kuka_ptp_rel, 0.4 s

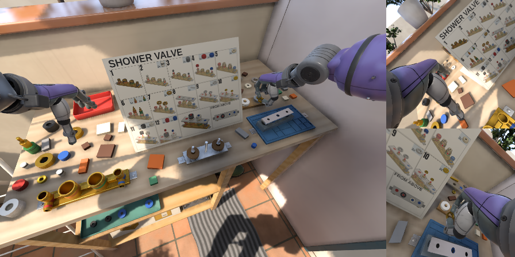R joints 127 52 -119 89 77 -34 30, 617 -249 92, 0 0 -100, 96 29 0, 8, tips 18 30 107, 18 62 108, 7 44 63, -10 43 56. L joints 78 83 -49 134 58 -70 54, 445 285 178, 0 0 -100, -100 0 0, 96, tips 15 12 123, 21 -106 124, 4 -106 125, -13 -107 122. Torso joints 397. Base. Head 0 52. Camera 173 0 490, 62 0 -78, 0 -100 0

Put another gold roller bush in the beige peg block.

R: PTP_REL {A1 -6.84, A2 -13.20, A3 1.96, A4 -21.50, A5 13.49, A6 3.35, A7 -12.74}
R: GRIP(0.0)
L: PTP_REL {A1 0.42, A2 0.01, A3 0.32, A4 0.27, A5 0.36, A6 -0.49, A7 0.03}
SET_torso({t1 -2.3})
